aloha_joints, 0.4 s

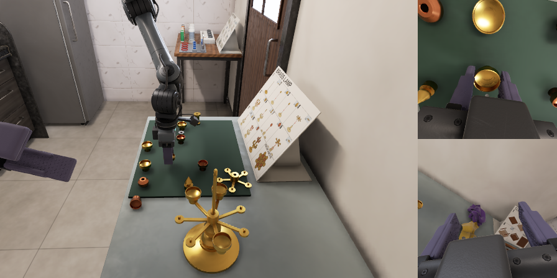R joints -38 12 3 134 -22 -11 -40, 398 -169 430, 89 42 -17, 38 -48 79, 94. L joints -24 37 -26 97 -32 -53 -78, 178 282 54, 0 0 -100, -57 82 0, 39. Torso joints 725. Base. Camera 651 -263 597, -42 72 -55, 85 52 3
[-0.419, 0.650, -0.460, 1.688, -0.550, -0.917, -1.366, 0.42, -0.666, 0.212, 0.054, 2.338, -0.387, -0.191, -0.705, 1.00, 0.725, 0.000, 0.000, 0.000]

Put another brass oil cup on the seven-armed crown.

[-0.284, 0.517, -0.277, 1.745, -0.998, -1.099, -1.153, 0.31, -0.666, 0.211, 0.054, 2.336, -0.387, -0.190, -0.706, 1.00, 0.726, 0.000, 0.000, 0.000]
